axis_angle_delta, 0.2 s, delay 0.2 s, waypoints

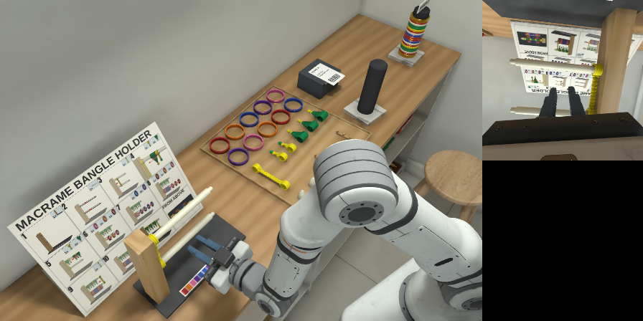R 459 373 169, 93 31 -20, -34 93 -16, 20. Base. Camera 15 547 1015, 54 -36 -76, -56 -83 0

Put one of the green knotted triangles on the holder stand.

position: 1.0 -6.0 -1.2; rotation: -0.81 0.55 0.20 16.8
base: 0.0 0.0 0.0
